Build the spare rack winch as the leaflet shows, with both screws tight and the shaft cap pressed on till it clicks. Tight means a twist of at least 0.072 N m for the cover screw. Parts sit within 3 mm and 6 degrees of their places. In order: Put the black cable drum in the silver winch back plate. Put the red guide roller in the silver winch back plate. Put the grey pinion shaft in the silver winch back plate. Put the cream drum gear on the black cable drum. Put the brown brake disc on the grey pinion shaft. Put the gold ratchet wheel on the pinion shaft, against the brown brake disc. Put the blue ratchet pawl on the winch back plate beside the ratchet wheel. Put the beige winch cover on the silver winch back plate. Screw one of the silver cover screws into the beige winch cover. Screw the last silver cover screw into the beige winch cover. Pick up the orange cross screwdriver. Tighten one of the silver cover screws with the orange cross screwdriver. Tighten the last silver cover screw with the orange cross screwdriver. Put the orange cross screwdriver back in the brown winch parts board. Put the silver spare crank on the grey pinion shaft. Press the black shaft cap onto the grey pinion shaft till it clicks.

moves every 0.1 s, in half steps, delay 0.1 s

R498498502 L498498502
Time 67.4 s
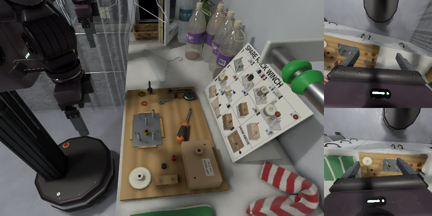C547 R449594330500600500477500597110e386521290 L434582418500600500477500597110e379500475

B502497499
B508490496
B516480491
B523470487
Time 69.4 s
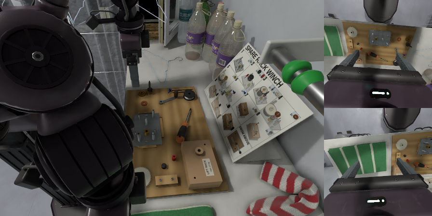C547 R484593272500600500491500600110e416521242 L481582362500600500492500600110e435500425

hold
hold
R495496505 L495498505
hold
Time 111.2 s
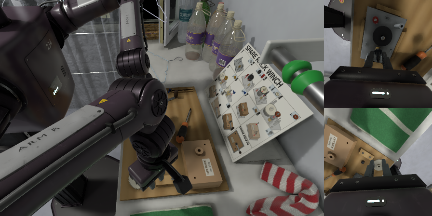C547 R496623297500600500429500430022e449539243 L485644359500600501596499526023e471542424

hold
hold
L498496502
L498490502
R495498503500500500511 L498474502
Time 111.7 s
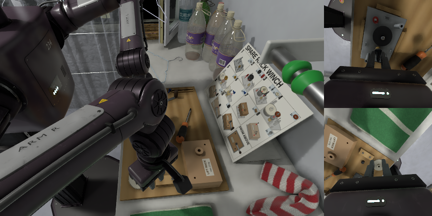C547 R496623297500600500429500430022e449539243 L485644359500600501596500526016e471542424

R490498510 L498450502
R479504522500504500500 L497432503
R462522541500506500500 L499426506
R449542554500508500500 L498434518
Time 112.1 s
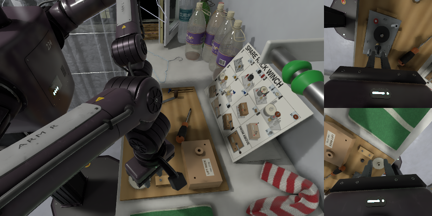C547 R493625301500600500427500431033e449539243 L485632359501600501596499526016e469537426

R446562558500508500500e536506524 L497454540e478474536
R452570551500508500500e541510529 L498472565e473482556
R468564536e538516523 L498488592e469494577
R482552518502502500500e528518514 L500498611e460502591
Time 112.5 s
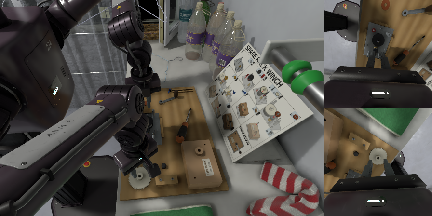C547 R483638312500600500424500435033e457540248 L485623370501600500597499526016e464531435

R490534506e515514507 L499500618e451506594
R496518501e509510504 L496498620e443510592
R498506502 L496498622e436514586
L498500622e434518578
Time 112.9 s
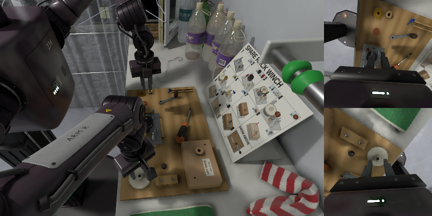C547 R481646313499600500423500436033e460543250 L485623396500600500597500526016e452532456

L500500621e434520569
L500498613e436522558
L499498598e445522543
L497498577e459518530
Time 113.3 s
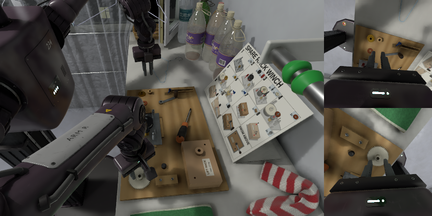C547 R481646313500600500423500436033e460544250 L485623422500600500597500526016e436537473

R498500498 L499498551
L500498527
hold
L500498502500500500500
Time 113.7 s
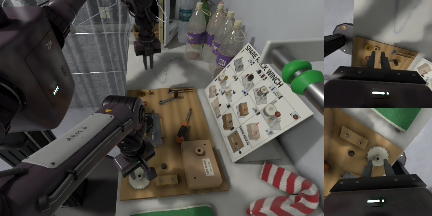C547 R481646313500600500423500436033e460544250 L485623432500600500597500526016e429540478

hold
hold
hold
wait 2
L499498496
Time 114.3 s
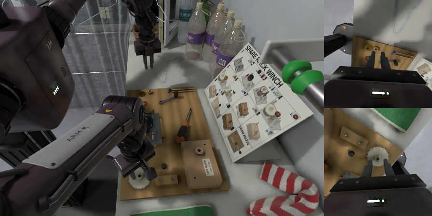C547 R481646313500600500423500436033e460544250 L485623432500600500597500526016e429540478

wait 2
L496500499
hold
R498500500
R498504500
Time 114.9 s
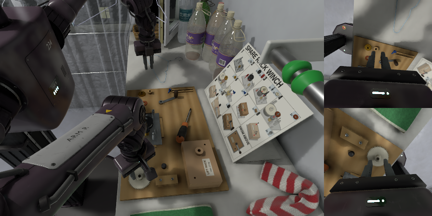C547 R481646313500600500423500436033e460544250 L485623432500600500597500526016e429540478

R500512498498502500500 L498498500
R500522498e514522503
R498528498e511534496
R498526498
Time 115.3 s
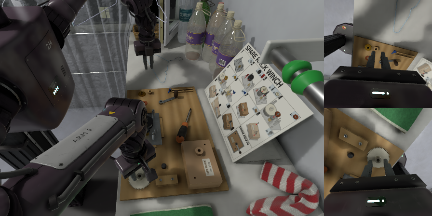C547 R482648313500600500423499436033e462546250 L485623432500600500597500526016e429540478

R498520500
R498512502
R498504500500500500467
hold
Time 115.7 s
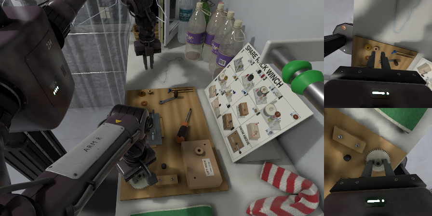C547 R482653313500600500423499436033e463550251 L485623432500600500597500526016e429540478

hold
hold
hold
hold
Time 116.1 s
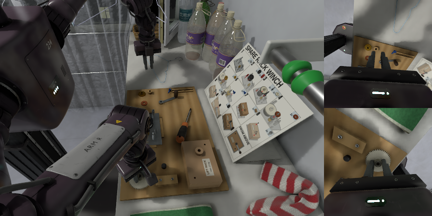C547 R482653313499600500423499436022e463550250 L485623432500600500597500526016e429540478

R498496500
R498490500
R498474502
R498450508
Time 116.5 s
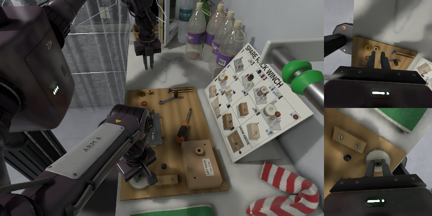C547 R482653313500600500423499436021e463549250 L485623432500600500597500526016e429540478

R499430524500504500500
R499420551500508500500e515456536
R501424578500512500500e531450562
R504440601500516500500e547458586
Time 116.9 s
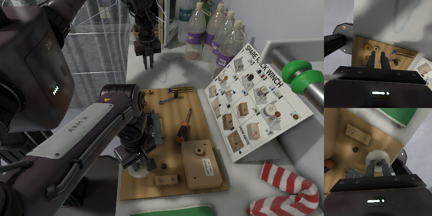C547 R482639319500600500421500439021e463543253 L485623432500600500597500526016e429540478

R503460615500518500500e553472602
R502480621500520500500e552484608
R503494619502520500500e545496612
R503498615502518500500e535502610
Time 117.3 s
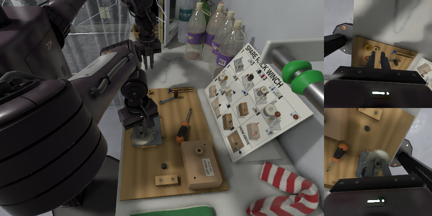C547 R483629344500600499413499450021e474535275 L485623432500600500597500526016e429540478

R502502603502516498500e516492604
R502506582502514498500e505490589
R501516560500510498500e506504565
R499532533e509518541
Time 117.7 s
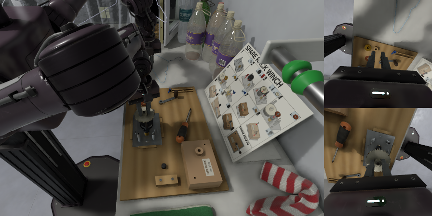C547 R484630367500600499408499462021e478534298 L485623432500600500597500526016e429540478

R499540512502502500500e510524521
R500534500502502500500
R500524498
R498512498
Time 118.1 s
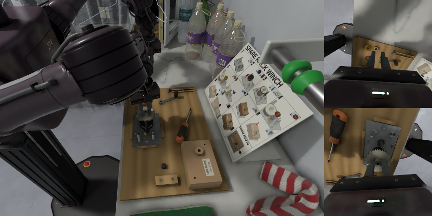C547 R484638372500600500407500464021e480538304 L485623432500600500597500526016e429540478

hold
hold
hold
hold
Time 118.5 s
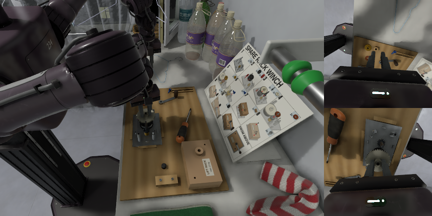C547 R484639372500600500407500464021e480539304 L485623432500600500597500526016e429540478

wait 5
R497498495
hold
R498498498
hold
hold
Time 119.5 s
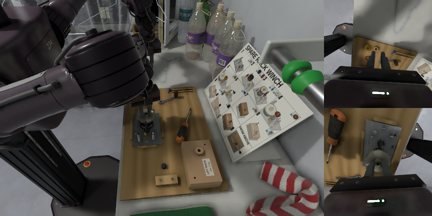C547 R484639372500600500407500464021e480539304 L485623432500600500597500526016e429540478

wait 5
R498502498
R497504497
R497508497
R497510497
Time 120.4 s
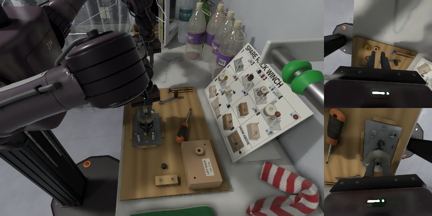C547 R484640372500600500407500464021e481539304 L485623432500600500597500526016e429540478

R497510497
R498510498
R498508498
R498508498
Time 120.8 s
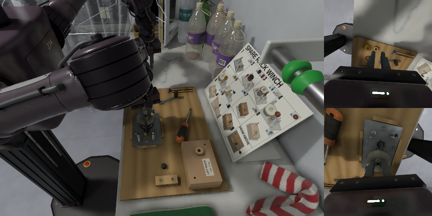C547 R484643371500600500407500464021e481541304 L485623432500600500597500526016e429540478

R498510498
R498510498
R498510498
R497510497
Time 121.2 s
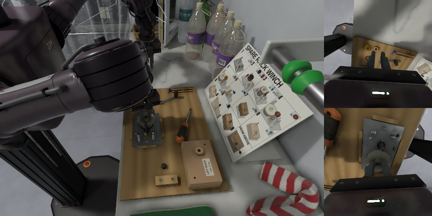C547 R484645371500600500407500464021e482542305 L485623432500600500597500526016e429540478

R497508497
R498504498
R498502498
hold
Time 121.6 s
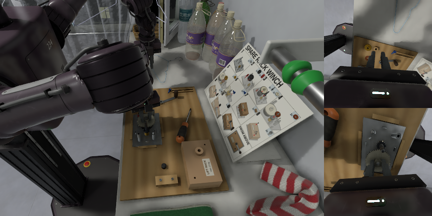C547 R484647371500600500407500464021e482543305 L485623432500600500597500526016e429540478

hold
R498500498500500500514
R498500498500500500507
hold
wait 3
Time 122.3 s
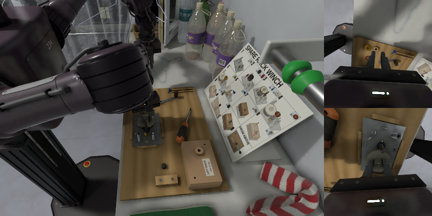C547 R484647371500600500407500465028e482544305 L485623432500600500597500526016e429540478

R496496499
R496490499
R498476498 L497498495500500500527
R499452496 L496498491
R500432492e486460481 L493504476
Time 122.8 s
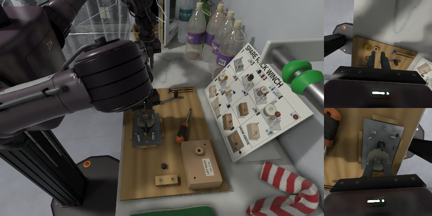C547 R484643371500600499407500464028e482542305 L485623432500600500597500526016e429540478

R501422476e483456466 L486522450
R504424452e479458444 L479540426502498500500
R511440421e476466421 L479560409
R516460399e474480404 L479572407500498500500
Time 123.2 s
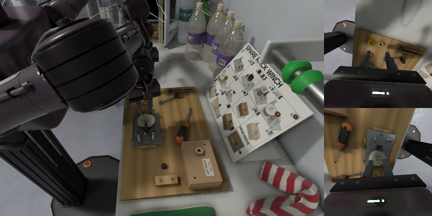C547 R485627364500600500407500464028e478533296 L482630420500600501596500527043e436539474

R517482387500500500500e469492397 L480572422
R517494383 L485564446498498500500
R516498381 L490550471
R516498381 L494534490
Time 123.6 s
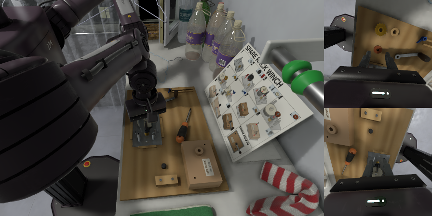C547 R489623338500600500407500464028e470531273 L479645405499600501596501528043e450543465

R515498383e445516412 L497516497
R515500383e443518422 L498506500
R516500389e447522433
R515500403e454522447
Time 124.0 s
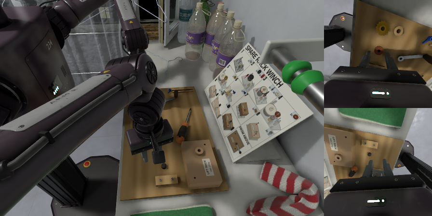C547 R493623312500600501407500464028e458535252 L479649404500600500596500528043e453545464

R512500427e466516466
R507498450
R503498476
R499498494
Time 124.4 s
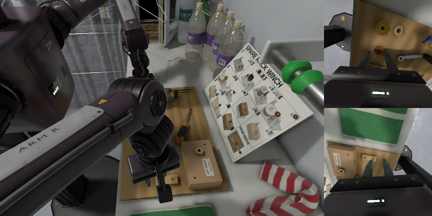C547 R496624297500600500407500464028e449539243 L479649404500600500596500528043e453545464

R498498500
hold
hold
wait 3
R497498503 L497500503
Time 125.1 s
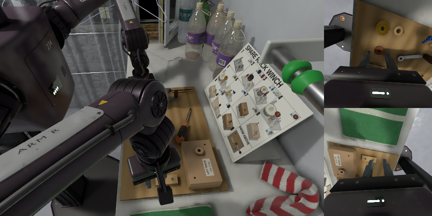C547 R496623297500600500407500464028e449540242 L479649404500600500596500528043e453545464

hold
hold
hold
L500506502
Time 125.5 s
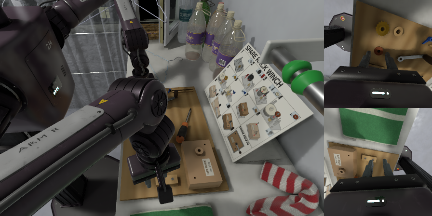C547 R496623297500600500407500464028e449539242 L479649404500600500596500528043e452545464

L500514502
L499522504500498498500
L501526504
L500520502
